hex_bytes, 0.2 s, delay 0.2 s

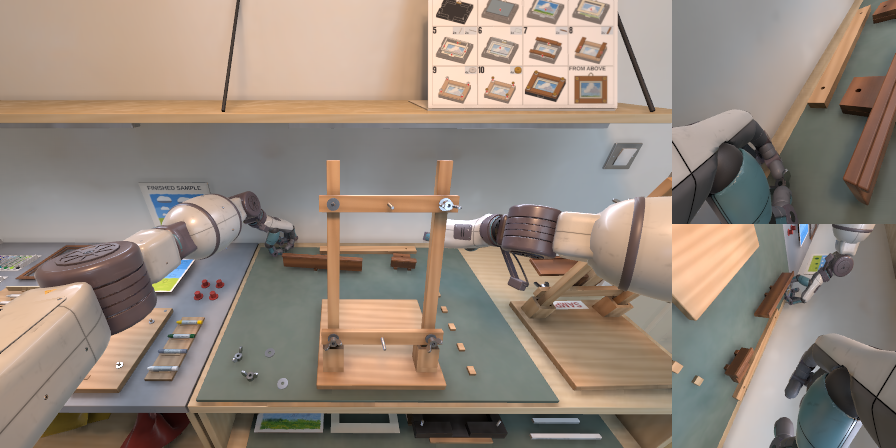R 311 397 608, 34 54 77, -93 7 36, 14, tips 24 34 133, 26 83 135, 9 54 93. L -194 585 804, -1 100 0, -64 -1 -77, 1, tips 25 -42 133, 27 -73 135, 9 -54 88. Base. Head 0 30. Camera 1443, 0 50 87, 100 0 0

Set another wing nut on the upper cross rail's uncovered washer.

800800800800800800E018008008008008008008008008007F98027C4800800800FFF8008008008008008008007FB7E0800800800800800
